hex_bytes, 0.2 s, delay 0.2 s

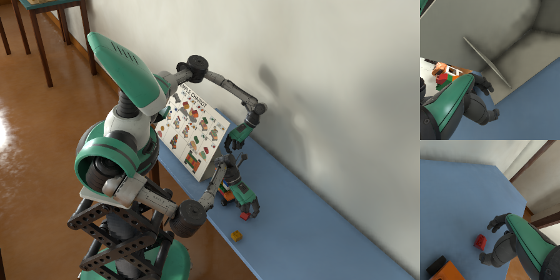R 173 1238 1106, 0 100 -1, 76 -1 -65, 58, tips 15 11 124, 24 83 125, 6 83 125, -10 40 66, -22 39 59. L 144 1202 1436, -1 100 1, 88 0 48, 41, tips 15 -19 124, 24 -75 125, 6 -75 125, -10 -40 66, -21 -39 60. Base. Camera 1285, 2 63 78, 100 -3 0

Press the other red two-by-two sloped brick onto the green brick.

80F7FF8318018007F36C18008268008017DD8048007E0800800800800800800800800800800800800800932800800800800800800800800800800800800800800800800800800
